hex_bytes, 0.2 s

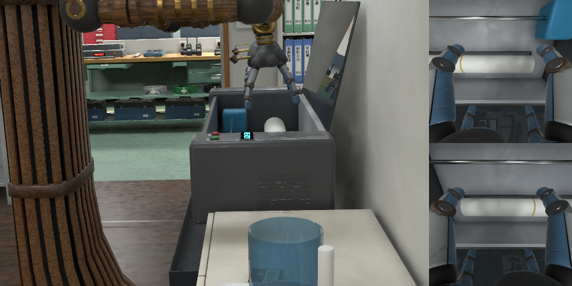R 178 328 2078, 8 100 -1, 74 -6 68, 195, tips 0 -110 179, 110 0 179, 0 110 179, -110 0 179. L 194 328 2388, 9 100 -1, -67 6 74, 195, tips 0 110 179, 110 0 179, 0 -110 179, -109 0 179. Camera 1383, -1 22 97, 100 3 0

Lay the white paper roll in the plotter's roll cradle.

7F47E98018008008000008008008008008008008008008008008008008187F57F5800800800000800800800800800800800800800800800800
